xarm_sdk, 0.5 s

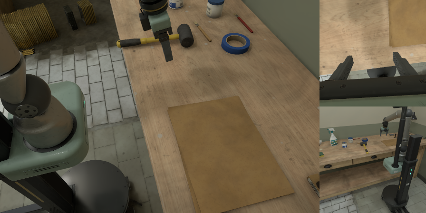R 432 52 1075, 20 -2 -98, -6 -100 0, 85. Base. Camera 286 -481 1494, 14 60 -78, 97 -25 -2
arm.set_servo_cartesian([432.4, 51.9, 1074.8, 179.7, -11.4, -3.3])
arm.set_gripper_position(657)
base.move(0.0, 0.0, 0.0)

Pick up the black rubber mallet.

arm.set_servo_cartesian([449.5, 164.7, 1037.0, 180.1, -19.1, -5.3])
